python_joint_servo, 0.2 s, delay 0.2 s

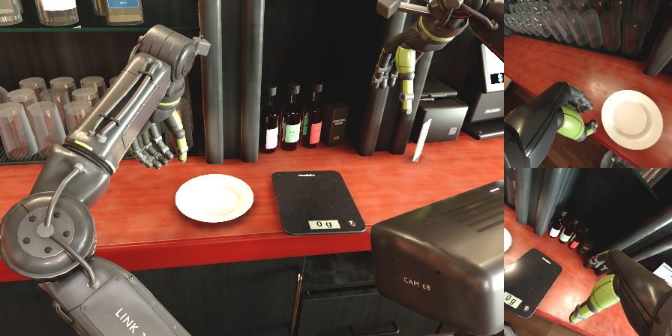R joints 147 18 -98 61 -73 98 -137, 470 -97 1367, 0 0 -100, 100 0 0, 96, tips 15 -12 123, 21 106 124, 4 106 125, -13 107 122, -28 104 102. L joints 142 44 -109 77 101 -106 84, 483 306 1249, -4 -32 -95, -57 -77 28, 21, tips 16 -30 123, 21 -65 125, 4 -66 125, -12 -68 122, -27 -70 109. Torso joints 378. Camera -146 256 1628, 83 -13 -55, -14 -99 3
right.servo_j([2.559, 0.312, -1.703, 1.068, -1.272, 1.707, -2.385])
right.gripper.move(0.096)
right.move_thumb(0.015, -0.012, 0.123)
right.move_index(0.021, 0.106, 0.124)
right.move_middle(0.004, 0.106, 0.125)
right.move_ring(-0.013, 0.107, 0.122)
right.move_little(-0.028, 0.104, 0.102)
left.servo_j([2.480, 0.764, -1.899, 1.336, 1.760, -1.859, 1.464])
left.gripper.move(0.021)
left.move_thumb(0.016, -0.030, 0.123)
left.move_index(0.021, -0.065, 0.125)
left.move_middle(0.004, -0.066, 0.125)
left.move_ring(-0.012, -0.068, 0.122)
left.move_little(-0.027, -0.070, 0.109)
torso.move(0.378)

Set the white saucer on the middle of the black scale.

right.servo_j([2.560, 0.311, -1.703, 1.065, -1.272, 1.707, -2.386])
left.servo_j([2.454, 0.796, -1.969, 1.350, 1.815, -1.874, 1.727])
left.gripper.move(0.026)
left.move_thumb(0.015, -0.026, 0.125)
left.move_index(0.021, -0.067, 0.126)
left.move_middle(0.004, -0.067, 0.125)
